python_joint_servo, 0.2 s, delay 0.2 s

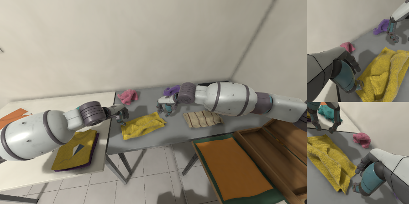R joints 94 60 -83 118 56 -52 32, 667 -169 886, 0 0 -100, 83 56 0, 31, tips 22 32 153, 30 83 155, 6 84 154. L joints 84 54 -75 124 38 -61 66, 648 94 891, 3 -19 -98, -97 23 -8, 30, tips 21 -33 153, 30 -83 154, 5 -83 155. Torso joints 453. Base. Head -10 42. Camera 212 -15 1416, 73 -13 -67, -17 -98 0
right.servo_j([1.646, 1.041, -1.452, 2.058, 0.983, -0.902, 0.555])
right.gripper.move(0.031)
right.move_thumb(0.022, 0.032, 0.153)
right.move_index(0.030, 0.083, 0.155)
right.move_middle(0.006, 0.084, 0.154)
left.servo_j([1.473, 0.946, -1.312, 2.173, 0.655, -1.058, 1.145])
left.gripper.move(0.030)
left.move_thumb(0.021, -0.033, 0.153)
left.move_index(0.030, -0.083, 0.154)
left.move_middle(0.005, -0.083, 0.155)
torso.move(0.453)
base.move(0.000, 0.000, 0.000)
head.move(-0.175, 0.734)

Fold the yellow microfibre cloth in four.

right.servo_j([1.681, 0.967, -1.469, 1.923, 1.225, -0.822, 0.170])
right.move_thumb(0.021, 0.031, 0.153)
right.move_index(0.030, 0.084, 0.154)
left.servo_j([1.539, 0.944, -1.363, 2.120, 0.786, -1.011, 0.852])
left.move_thumb(0.022, -0.033, 0.154)
left.move_index(0.030, -0.083, 0.155)
left.move_middle(0.006, -0.083, 0.155)
head.move(-0.176, 0.735)
